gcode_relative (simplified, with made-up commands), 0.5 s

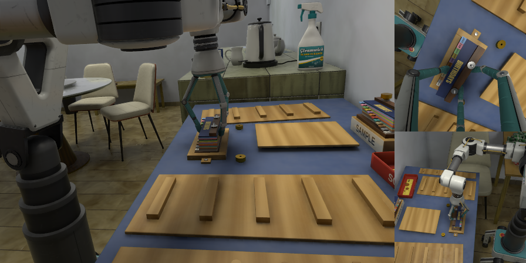R 448 154 848, 3 1 -100, 99 11 4, 55, tips 0 -37 199, 27 17 199, -28 18 199. Camera 606 -539 1084, -27 91 -32, 96 26 -8

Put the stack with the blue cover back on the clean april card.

G91 G1 X0.4 Y0.0 Z-0.6 A0.0 B0.0 C0.0 S58.2
M100 (thumb) 0.0 -8.6 0.7
M100 (index) 5.3 5.1 1.3
M100 (middle) -4.8 4.3 1.4
